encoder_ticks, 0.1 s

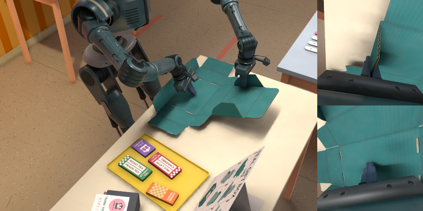R joints 79 25 -116 112 -139 51 -75, 397 -6 17, 32 32 -89, 11 -95 -30, 0. L joints 88 12 -111 57 96 -71 45, 588 109 72, 5 6 -100, 1 -100 -6, 3. Torso joints 377. Base. Camera 1030 -1201 1179, -42 61 -68, 84 55 -3
2950,2334,727,3326,471,2631,1194,0,3047,2187,785,2691,3139,1238,2556,3,377,0,0,2048

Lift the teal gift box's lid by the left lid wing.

2941,2330,724,3311,464,2624,1193,0,3042,2185,787,2688,3147,1233,2547,30,376,0,0,2048
